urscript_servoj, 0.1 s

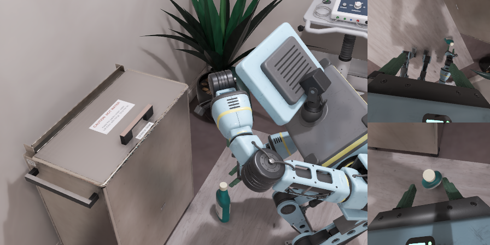R joints 4 11 7 99 6 -30 17, 318 -387 306, 56 -14 -82, -27 -96 -2, 67. L joints 148 -3 -73 79 -70 108 -91, 446 -81 922, -7 0 -100, 0 -100 0, 110. Torso joints 182. Camera 731 914 1858, -11 -75 -65, -98 18 -5
servoj([0.0742, 0.1996, 0.1303, 1.7254, 0.0990, -0.5191, 0.2883]) # right
rq_move(99) # right
servoj([2.5891, -0.0502, -1.2799, 1.3851, -1.2195, 1.8878, -1.5895]) # left
rq_move(0) # left
set_torso([0.182])

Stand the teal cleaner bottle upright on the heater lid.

servoj([0.0938, 0.2021, 0.1257, 1.6909, 0.1006, -0.5049, 0.2863]) # right
servoj([2.5874, -0.0504, -1.2811, 1.3843, -1.2203, 1.8873, -1.5908]) # left
